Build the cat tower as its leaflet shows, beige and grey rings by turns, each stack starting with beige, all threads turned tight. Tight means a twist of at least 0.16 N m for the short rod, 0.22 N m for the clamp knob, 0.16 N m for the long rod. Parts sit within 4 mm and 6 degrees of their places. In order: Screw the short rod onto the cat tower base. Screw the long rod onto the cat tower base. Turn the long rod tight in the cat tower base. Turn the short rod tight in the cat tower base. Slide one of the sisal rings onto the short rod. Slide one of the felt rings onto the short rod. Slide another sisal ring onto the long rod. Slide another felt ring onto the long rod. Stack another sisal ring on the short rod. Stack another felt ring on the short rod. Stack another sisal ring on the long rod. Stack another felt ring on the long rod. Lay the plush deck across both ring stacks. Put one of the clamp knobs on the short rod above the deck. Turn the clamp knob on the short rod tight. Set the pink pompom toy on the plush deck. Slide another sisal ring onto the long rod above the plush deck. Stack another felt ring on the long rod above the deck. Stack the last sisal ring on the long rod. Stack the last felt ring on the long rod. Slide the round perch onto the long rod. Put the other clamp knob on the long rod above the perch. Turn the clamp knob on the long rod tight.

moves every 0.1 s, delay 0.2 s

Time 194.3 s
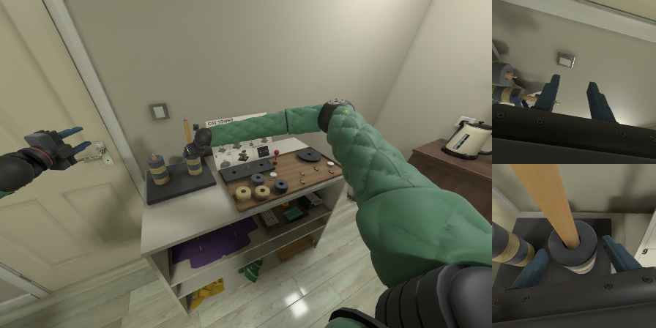C535 R434609439449566556574500567086e584541387 L360560385506500600500400500044e312580213 E478534

R553504498500503500460e539506490
R554514508499504500476e538510489
R553518513499504500500e534511489
R553520514499505500500e534512488
R553518513500505500500e531513488
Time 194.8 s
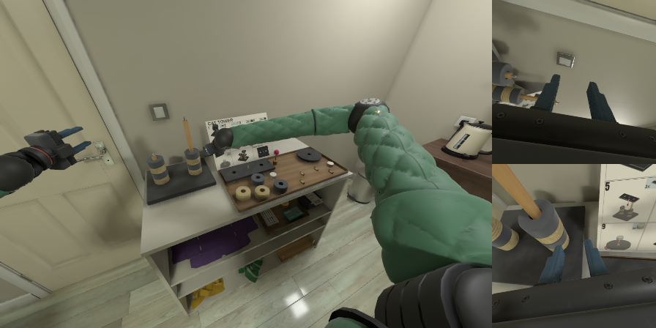C535 R457610439453566558578500563033e602542382 L360560385506500600500400500044e311580214 E478534

R552518512500504499500e528514488
R554519513500504499500e530513486
R553520514499505500500e527512486
R549517513500505500500e523508487
R544515512500504500500
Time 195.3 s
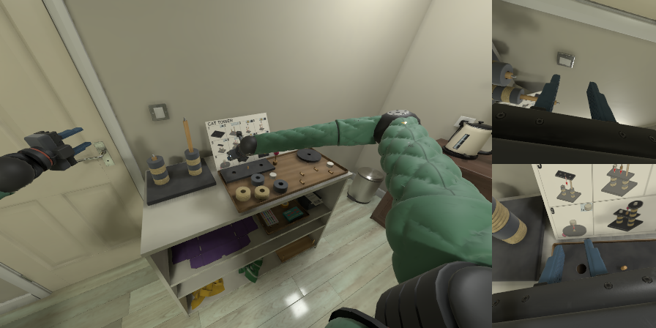C535 R487622447459567562583500556033e625549372 L359560385506500600500400500044e311580214 E478534

R535512509500503500500
R525508506500502500500
R514504502
hold
hold
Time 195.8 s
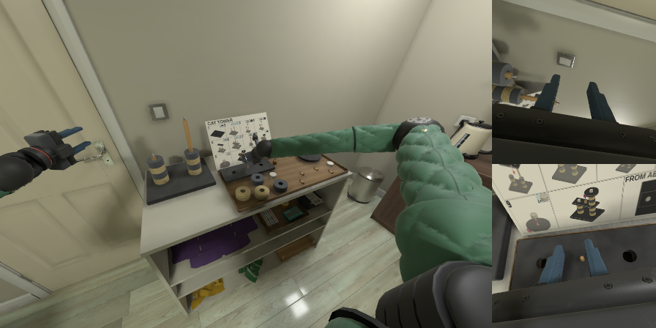C535 R503628451461567564586500552033e634552366 L359560385506500600500400500044e311580214 E478534

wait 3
R500498499
hold
hold
R500500499
R500505500
R500512500e490504507
R501520500e488507508
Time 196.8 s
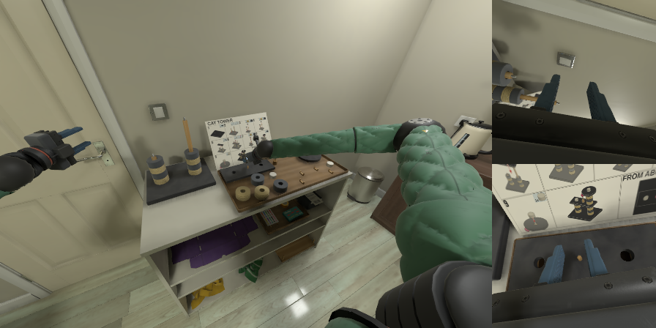C535 R503629451461567564586500552033e635552366 L359560385506500600500400500044e311580214 E478534

R501524500
R501521499
R500512500
R501506499
hold
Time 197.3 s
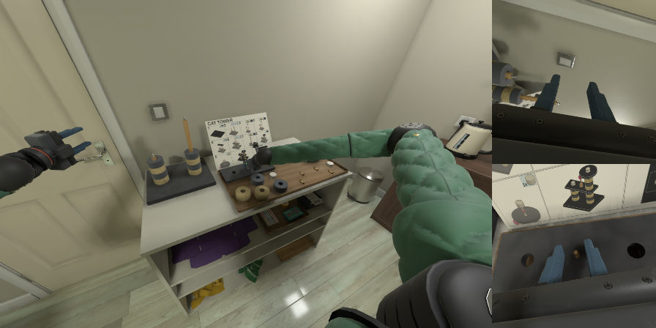C535 R503640452461567564586500552033e632557367 L359560385506500600500400500044e311580214 E478534

hold
R500499499500500500468
hold
hold
hold
hold
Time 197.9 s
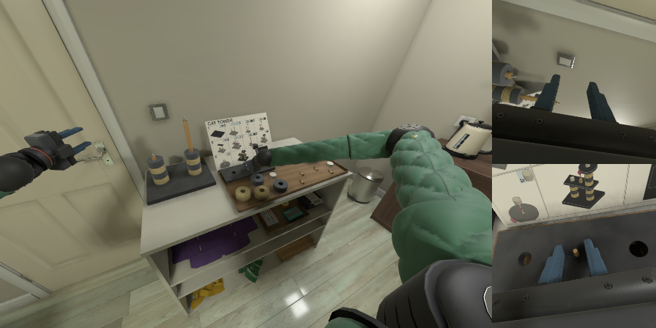C535 R503641452461567564586500552018e632558367 L359560385506500600500400500044e311580214 E478534

hold
R501497499
R501490499
R500481499
R497466497e495484502
R493454494e495478503
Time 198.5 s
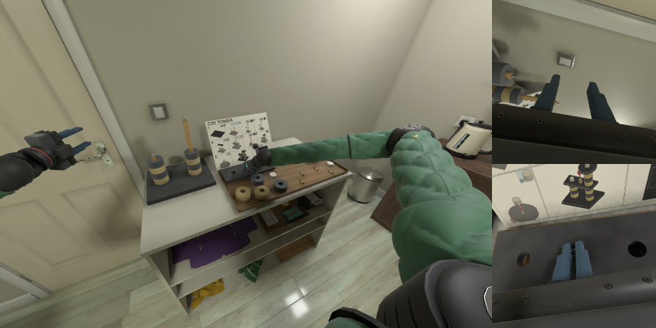C535 R503640452462567564586500552007e632557367 L359560385506500600500400500044e311580214 E478534

R485447490
R479449488
R476453487e484482509
R475451487e481480510
R475451486e482478509
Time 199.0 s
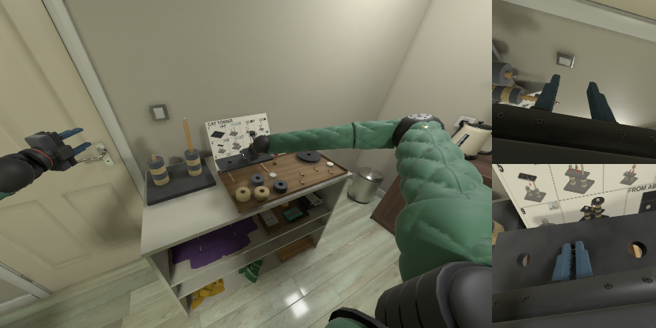C535 R496616448462567564586500552007e631546368 L359561385506500600500400500044e311581214 E478534

R477451486e480479509
R477451486e479479509
R475450486e479479509
R474451486500499500500e477479509
R474453487e475479509
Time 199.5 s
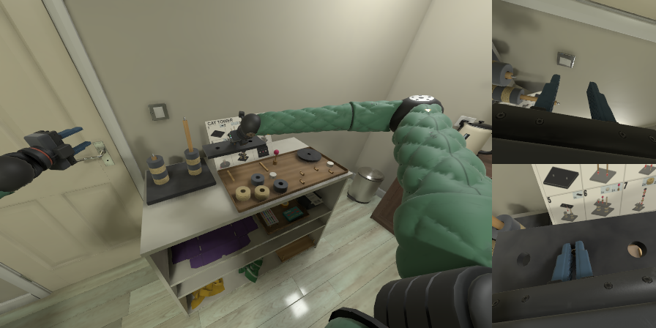C535 R483591441462567564586500552007e624534370 L359560385506500600500400500044e311580214 E478534

R471453488e472478510
R469455488e469477510
R466457488e465479511
R464460490e462481511
R460464491e457481512
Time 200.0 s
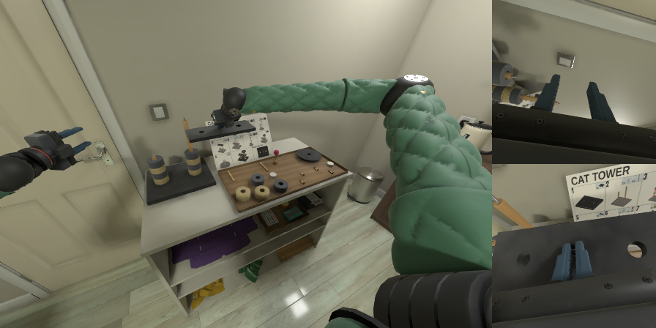C535 R467567435461567563585500552007e611521374 L359560385506500600500400500044e311580214 E478534

R457470493501499500500e455482511
R454477496e450487512
R451484498e447492512
R449491500e443496512
R448497502e442500511
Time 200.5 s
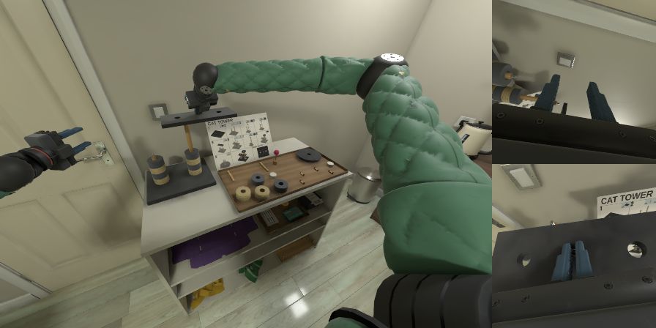C535 R444552432461567563585499553007e588512379 L360560385506500600500400500044e312580214 E478534

R448500503e442502509
R448501503501499501500e441503507
R454502503
R461503502
R477506501
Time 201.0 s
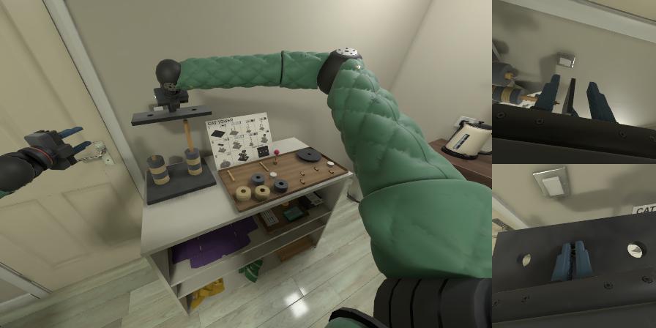C535 R419552433461567563585499553007e566510382 L360560385506500600500400500044e312580214 E478534

R493508501
R502505500
R503501499
hold
hold
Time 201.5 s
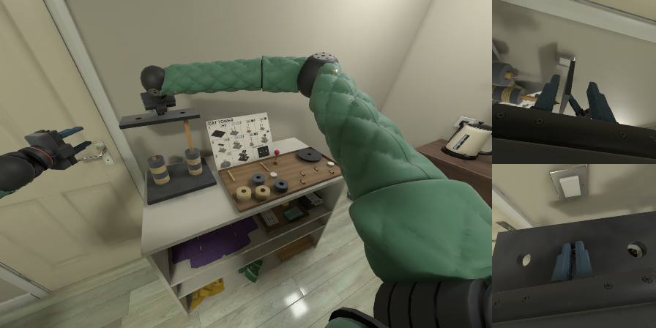C535 R407556434460567563584500553007e556512383 L361560385506500600500400500044e312580214 E478534

R501498499
hold
hold
hold
R503497499
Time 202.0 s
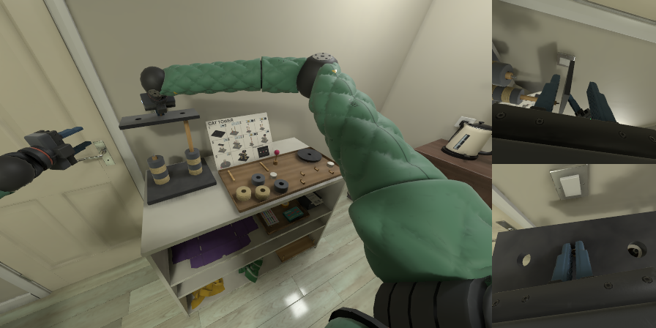C535 R407556434460567563584500554007e555513383 L360560385506500600500400500044e312580214 E478534

R504497499
hold
R503498499
hold
hold
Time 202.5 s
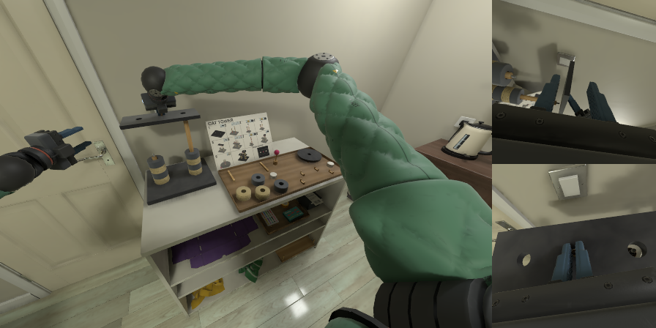C535 R408556434460567563584500554007e556513383 L360560385506500600500400500044e312580214 E478534

R503502501
R504506503
R503509503
R502511500e492510503
R502517499e492511503
R502522498e492514504
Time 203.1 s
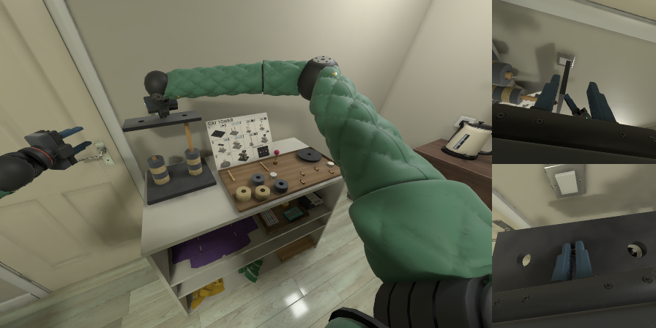C535 R408560436460567563584500554007e556514384 L360560385506500600500400500044e312580214 E478534

R502534499e491522506
R502544499e490527507
R502550500e491530507
R502548499e488531507
R502543498e488529506
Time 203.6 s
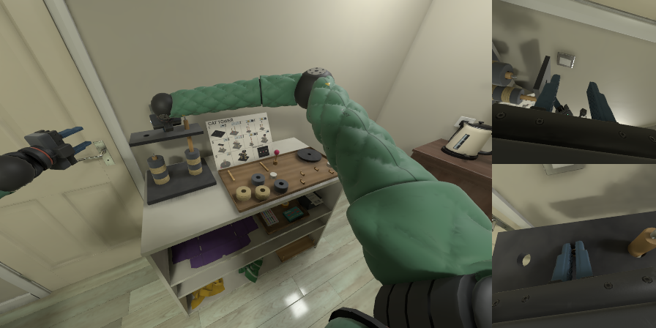C535 R408581436460567563584500554007e555524387 L360560385506500600500400500044e312580214 E478534

R502534498e490522504
R502520499e490517503
R502511498e492513502
R502504499
hold
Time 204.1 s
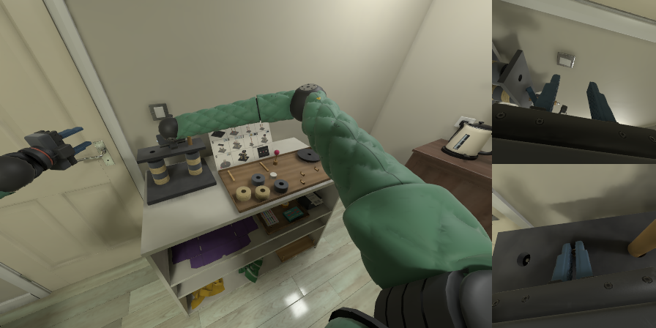C535 R408598435460567563584500554007e554533388 L360561385506500600500400500044e312580213 E478534

hold
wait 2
R501498499
R500498498
hold
R501497499
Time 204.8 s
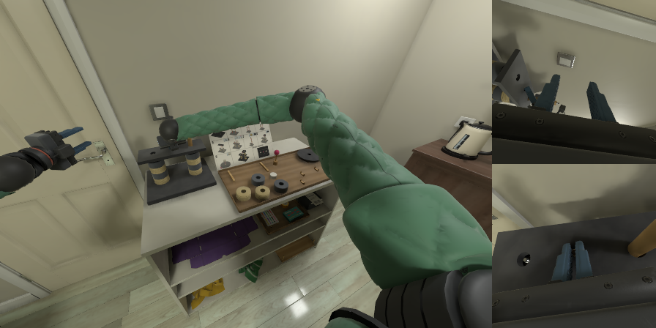C535 R408599436460567563584500554007e554534388 L360560385506500600500400500044e312580214 E478534

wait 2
R502499499
R502501499
R502504499
R501506499
R501507499
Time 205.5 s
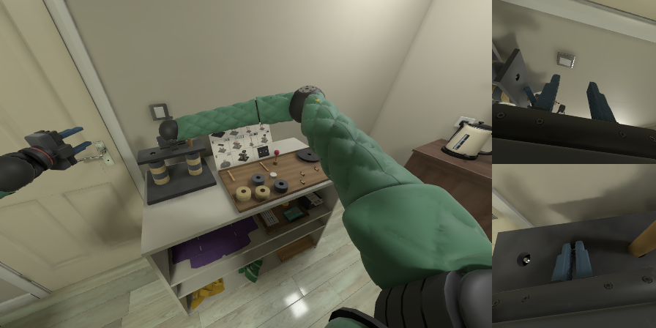C535 R408600435460567563584500554007e554534388 L360560385506500600500400500044e312580214 E478534

R501506499500500500500
R502503499
hold
hold
hold
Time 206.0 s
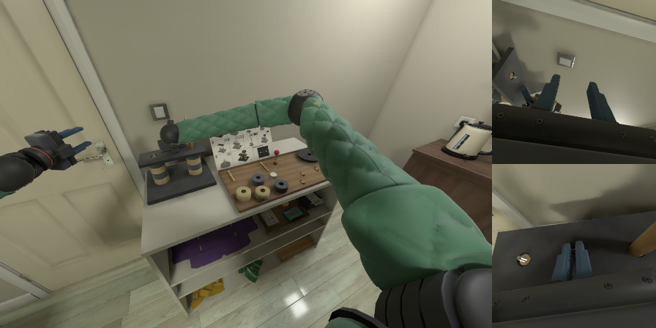C535 R408604435460567563584500554007e553537389 L360560385506500600500400500044e312580214 E478534

R501499499500500500525
hold
hold
hold
hold
hold
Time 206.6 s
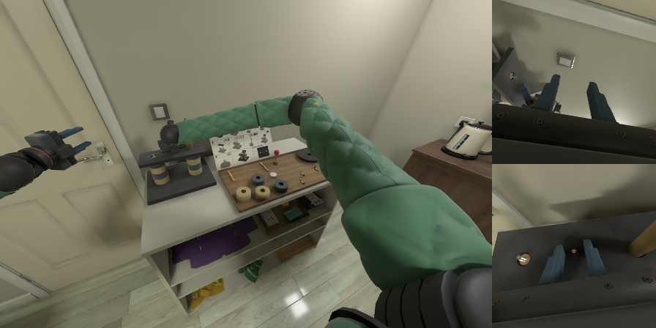C535 R408604435460567563584500554032e553537389 L360560385506500600500400500044e312580214 E478534

R504496497
R507492491e499496499
R515486484500498499530
R526480478500496496500
R539484481500491492500
R548494491501484487500e537482495
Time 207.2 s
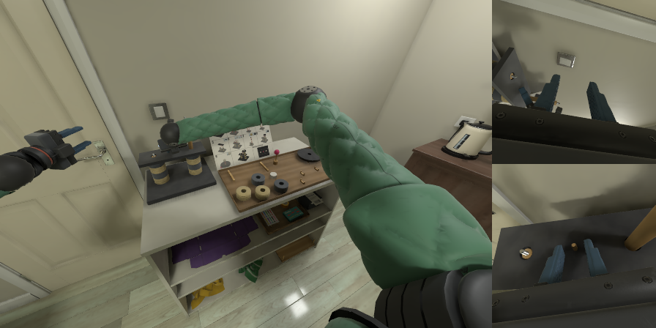C535 R412600431460567562583498555038e560531388 L360560385506500600500400500044e312580214 E478534

R554503501501480483500
R556505505501478481500
R556507505500478482500e535490492
R555506505500478482500e533489491
R556506505501478482500e532493491
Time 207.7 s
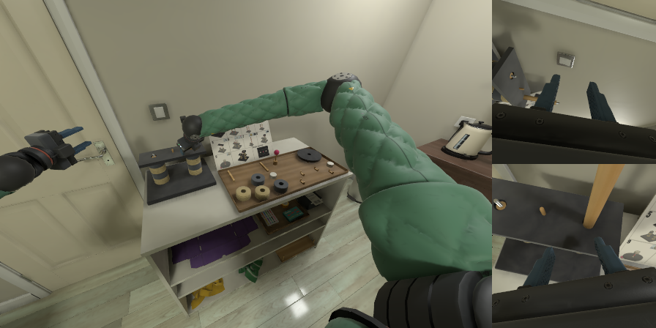C535 R437599429462577551559478578062e582522384 L360560385506500600500400500044e312580214 E478534

R555508505501477483500e531497491
R555511504500477484500e530501491
R555512505499476485500e531505491
R555515505499475485500e529509492
R553515505499476486500e525510493
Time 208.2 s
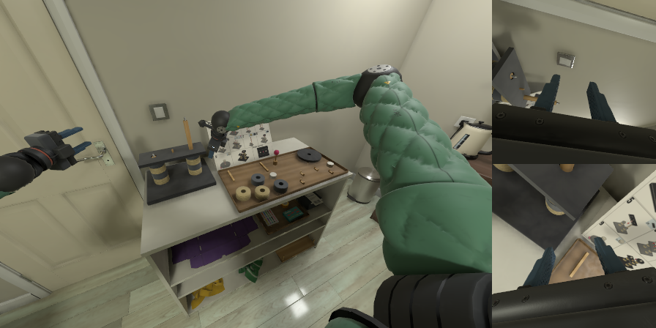C535 R463604431468586539518465592062e599519379 L360560385506500600500400500044e312580214 E478534

R554516505499475487500e526512492
R552517504498474488500e523514493
R553518504498474488500e521514493
R553519504497474489500e520514493
R553519505497474489500e517514494
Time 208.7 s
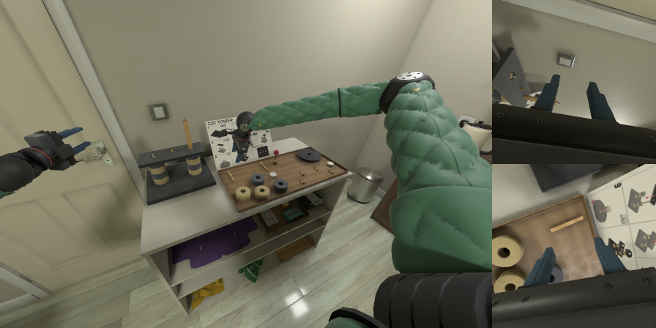C535 R494614434476595522462470587062e619525371 L359560385506500600500400500044e311580214 E478534

R552520504497474489500e512513496
R552521504497473489500
R552522504496473490500
R549521504496475490500e510523498
R545518504496477491500e509522498
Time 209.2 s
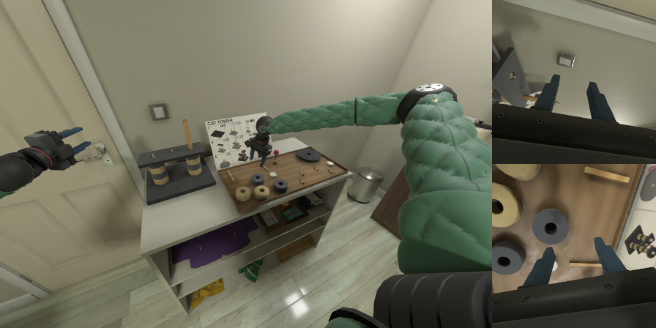C535 R521625437488599508421486559062e631532366 L359560385506500600500400500044e311580214 E478534

R536514502497482493500e502514501
R525509502498487495500
R513504500499493497500
hold
hold
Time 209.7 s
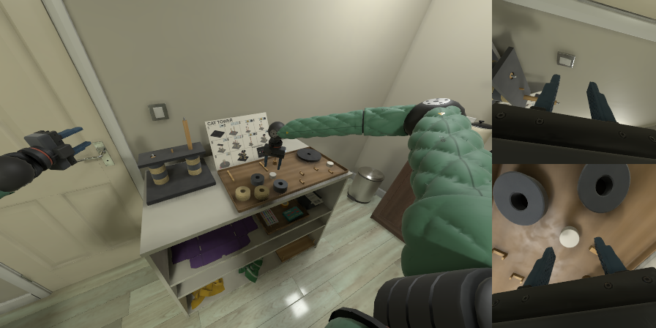C535 R540633438499600500405499530062e635538363 L359560385506500600500400500044e311580214 E478534

hold
hold
hold
R499499499
hold
hold
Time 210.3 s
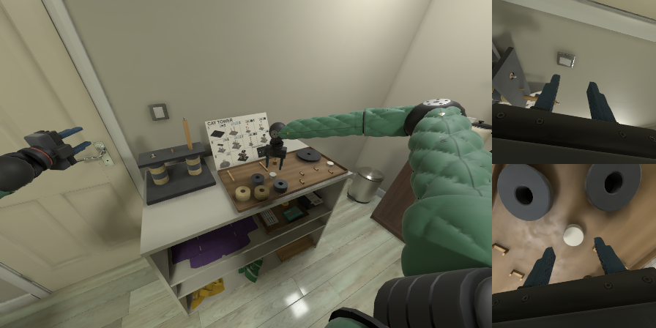C535 R540634438500600500404500529062e635538364 L359560385506500600500400500044e311580214 E478534

hold
R501506499
R501515498
R501523498
R501527498
R501523499e488507509
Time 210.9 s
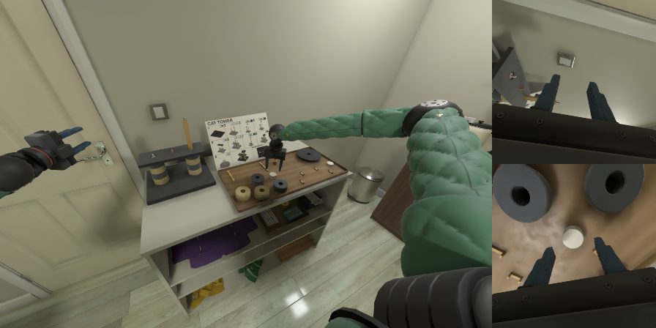C535 R540637438500600500404500529062e635540364 L359560385506500600500400500044e311580214 E478534

R501516498
R500505499
hold
hold
R500499499501500500460
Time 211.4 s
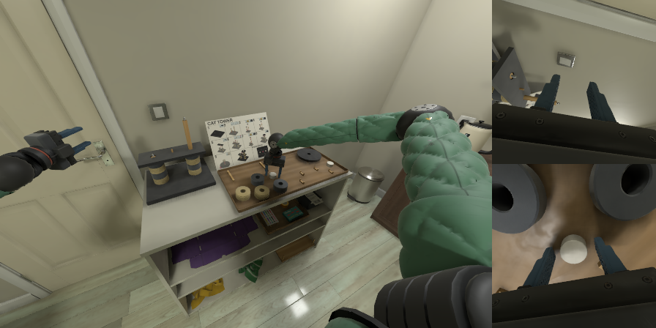C535 R540647438500600499404500529062e633542366 L359560385506500600500400500044e311580214 E478534

R500499499500500500460
R500499499500500500460
R500498499500500500460
R501499499500500500490
R501499499500500500490
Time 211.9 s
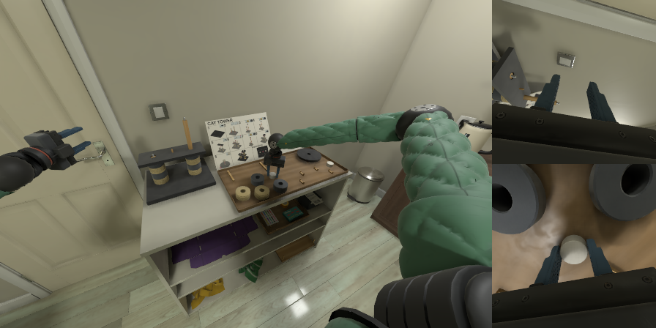C535 R540647438500600500404500529039e633543366 L359560385506500600500400500044e311580214 E478534

R501499499500500500490
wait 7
R500490499
R498481499501499500500
R490468497501497500500
R479462494500495500500
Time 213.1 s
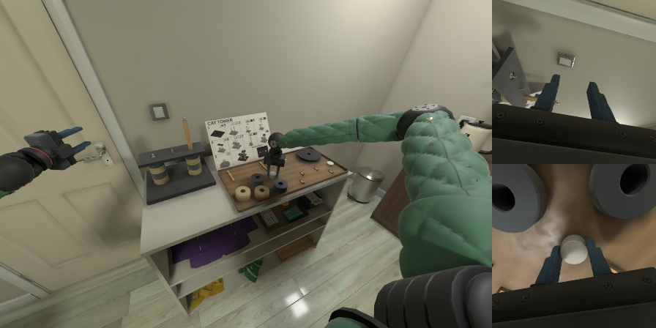C535 R540645438500600500404500529039e633542366 L359560385506500600500400500044e311580214 E478534

R464465492500492500500e476486514
R453474490499490500500e464487521
R448479490499489500500e461490522
R448480490500489500500e462492520
R450479489500489500500e460490519
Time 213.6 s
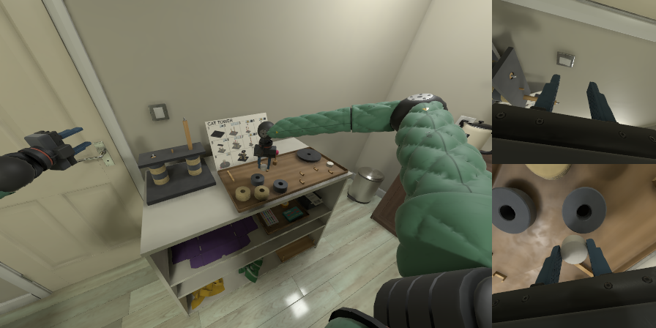C535 R520629435500600500401500514039e624535371 L359560385506500600500400500044e311580214 E478534

R449478489500488500500e457490519
R449478489500488501500e457493518
R450480489500489501500e457493516
R449480489500488500500e453493516
R450479490500488500500e454493514
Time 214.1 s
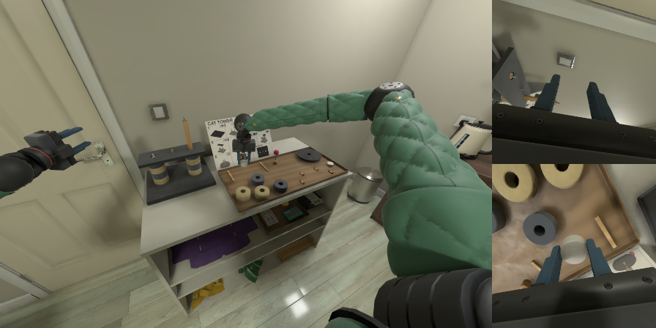C535 R496620430500600499400500495039e609530377 L360560385506500600500400500044e311580214 E478534

R449479490500489501500
R450480490501489501500
R451480489500488500500
R451479490500488500500e450494508
R450480491500489501500
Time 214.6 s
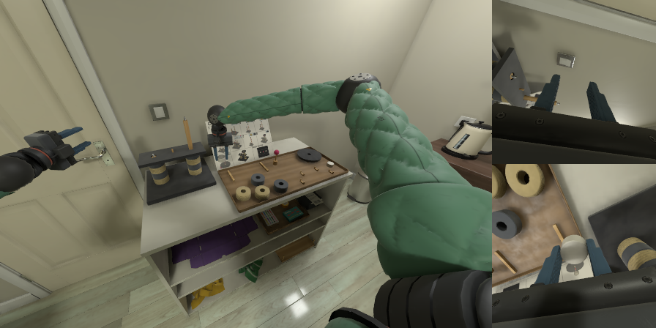C535 R466608424500600500404500471039e584524384 L360560385506500600500400500044e312580213 E478534

R449480491500489501500
R449482492500488500500
R450483494501488500500e445500502
R448483494501488501500e442499500
R449484495501489501500
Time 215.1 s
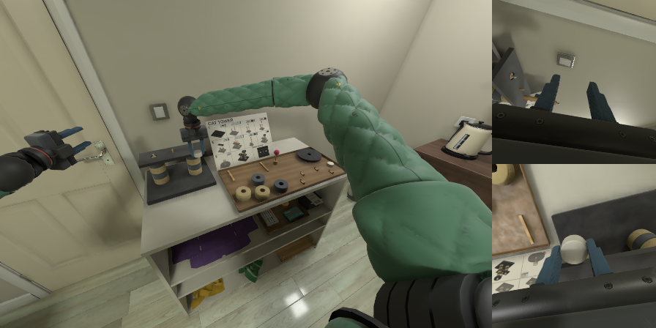C535 R441600421500600499412500453039e565522386 L360560385506500600500400500044e312580214 E478534

R447486498500488500500
R446488501500488500500
R448493504500488501500
R447496507501488501500
R449499511501488500500e430519485
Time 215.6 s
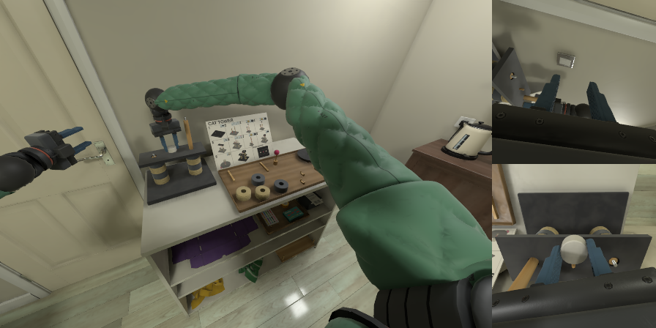C535 R410593420500600499425499433039e531523384 L360560385506500600500400500044e312580214 E478534

R451501513501489500500e429522481
R457505513501491501500e434525480
R467509510501493501500
R484511506501496501500
R497510502
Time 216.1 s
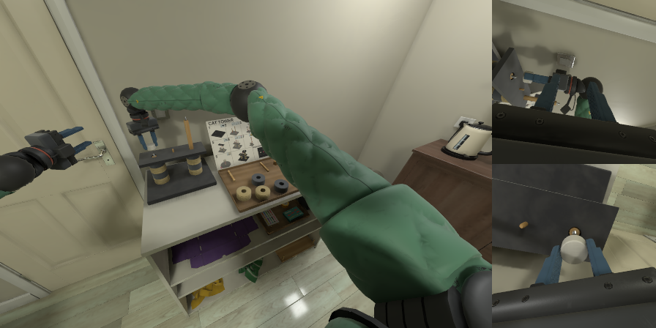C535 R387595426500600499438499422039e507529377 L361560385506500600500400500044e313580214 E478534

R504506501
R503502500
hold
hold
hold
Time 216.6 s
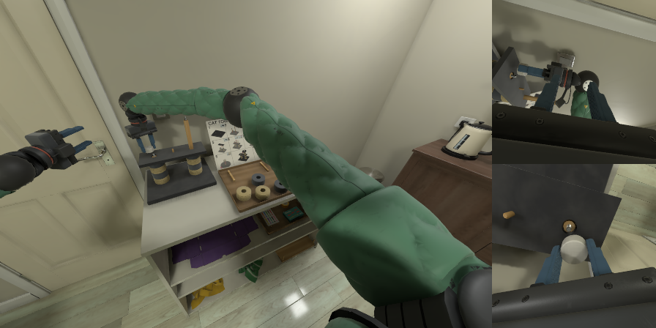C535 R384599427500600500440500420039e501533376 L361560385506500600500400500044e312580214 E478534

hold
hold
hold
R503498499
R504498499
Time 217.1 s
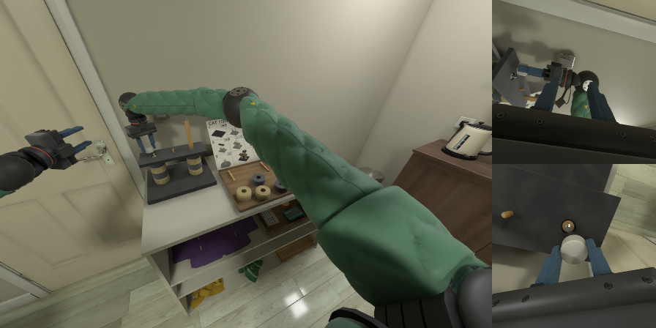C535 R384599427500600500440500420039e501533376 L361560385506500600500400500044e313580214 E478534

hold
R503498499
hold
hold
R505498497
R508498494
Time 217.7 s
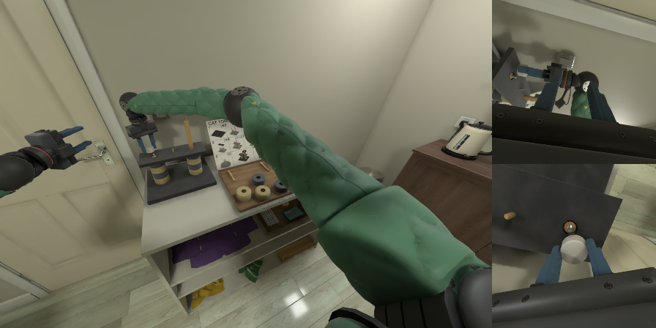C535 R385599427500600500440500420039e502532376 L361560385506500600500400500044e313580214 E478534

R511498493
R512498492
R512498494
R509499495
R505501496
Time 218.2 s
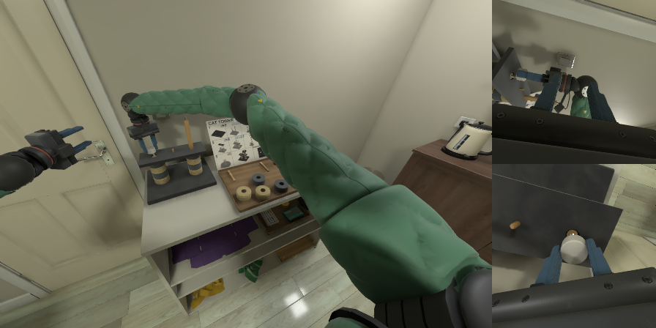C535 R389599425500600500440500420039e509531378 L361560385506500600500400500044e313580214 E478534

R503502498
R502504499
R502506500
R502506499
R502505499
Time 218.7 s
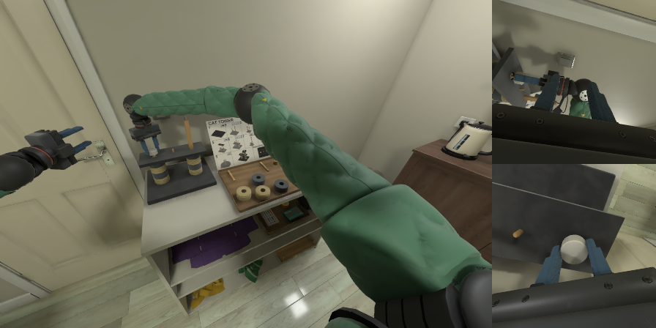C535 R390601424500600500440500420039e510531379 L361560385506500600500400500044e313580214 E478534

R502503499
hold
hold
hold
R502489499
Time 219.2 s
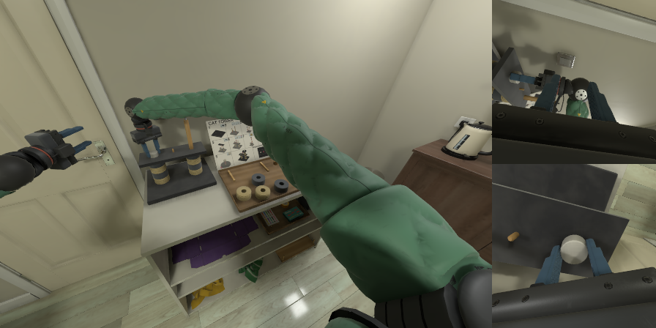C535 R390604424500600500440500420039e510533379 L361560385506500600500400500044e313580214 E478534

R503479499
R512467497500503500500
R523464493500507500500e512483501
R538478490500513500500e528484506
R550499487500517500500
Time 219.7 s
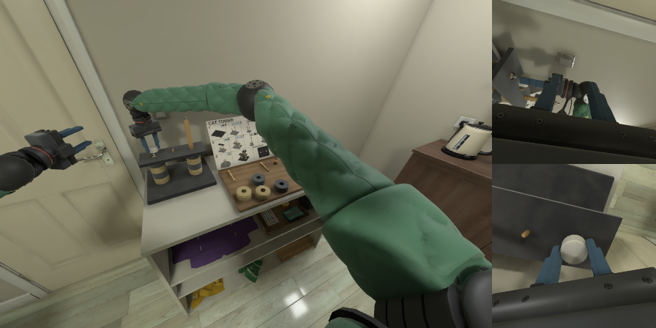C535 R395593422500600500436500423039e516525380 L361560385506500600500400500044e313580214 E478534

R555511488499519500500
R557513490499520500500
R556514493499520500500
R555514496499519499500e541502505
R556515499499520499500e540501503
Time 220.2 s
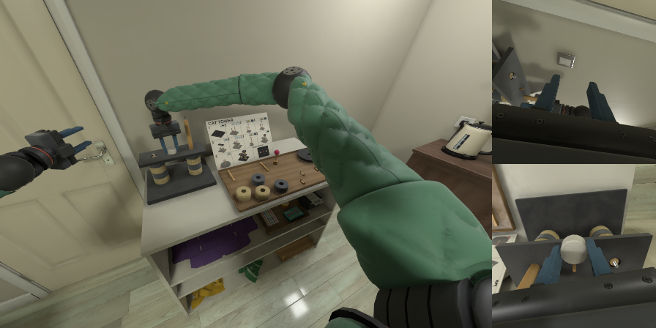C535 R421596417499600501414500449039e544521385 L360560385506500600500400500044e312580214 E478534

R556514502500520500500
R557516505500520500500
R557516506499520500500
R555515507499519500500e537506498
R556515508500519500500
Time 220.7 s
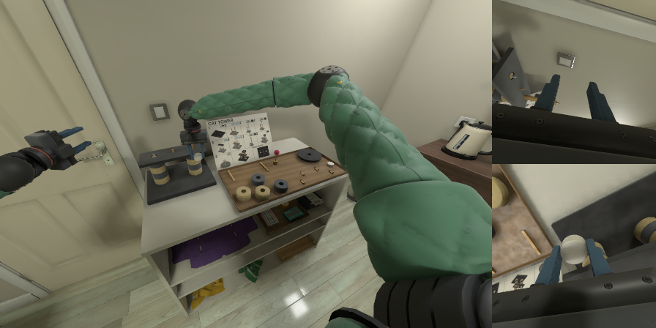C535 R450605419500600500401500483039e570521385 L360560385506500600500400500044e312580214 E478534

R555515509500519500500
R555515510500519499500
R554515510500519499500e534510494
R554515510500519500500e533510493
R555515511500519500500e535510491
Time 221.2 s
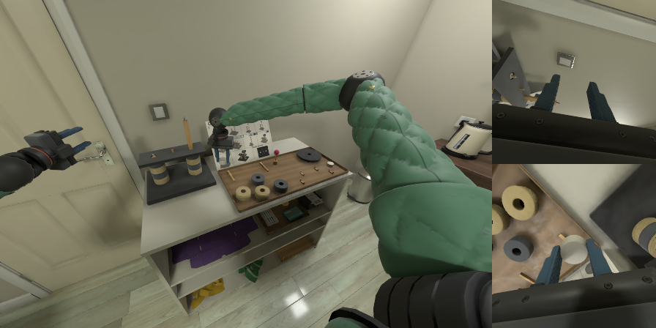C535 R476613423500600500401500515039e590523382 L360560385506500600500400500044e311580214 E478534

R556516511500519500500e532511491
R555516511500519500500e532512490
R555515511500520500500e532513489
R555515511500520500500e529513489
R555516510500519500500e528512488
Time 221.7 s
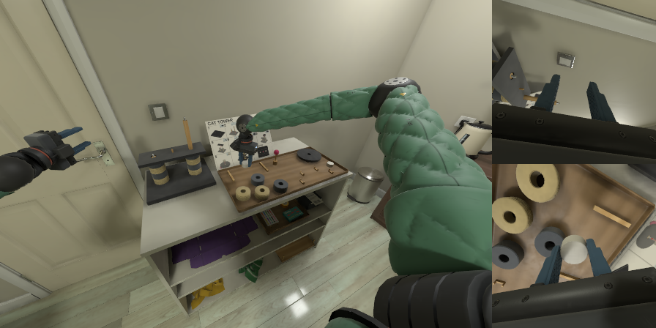C535 R507623430500600500414500552039e615528374 L360560385506500600500400500044e311580213 E478534

R554516510500518500500e527515488
R555515511500519500500e530526487
R554515511500519499500e529527486
R553516510500519499500e523519487
R548518509500517500500e518514489
